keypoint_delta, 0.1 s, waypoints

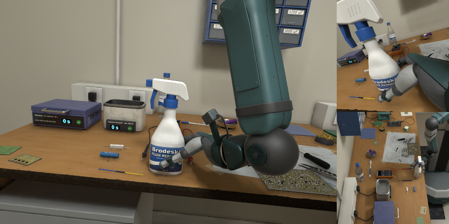R 22 214 444, -82 52 23, 27 0 96, 88, tips 15 -5 124, 21 98 126, 4 99 125. Camera 259, 2 24 97, 100 -7 0

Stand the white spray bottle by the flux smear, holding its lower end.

R499500500502500503499500495t500501500i500500500m500500500
